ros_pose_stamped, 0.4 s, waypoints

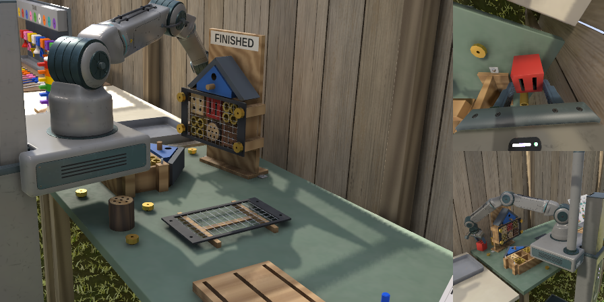R 685 211 84, 9 -42 -90, 98 21 0, 59. Base. Camera -557 -1234 597, 63 72 -30, 76 -65 3
pose: {position: {x: 0.6848, y: 0.2112, z: 0.0836}, orientation: {x: 0.613, y: 0.759, z: -0.136, w: 0.170}}
gripper: {position: 0.0591}
base: {forward: 0.0000, left: 0.0000, turn_left: 0.000}

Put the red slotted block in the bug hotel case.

pose: {position: {x: 0.6630, y: 0.2300, z: 0.1541}, orientation: {x: 0.618, y: 0.756, z: -0.135, w: 0.170}}
gripper: {position: 0.0510}
base: {forward: -0.0008, left: 0.0000, turn_left: 0.001}
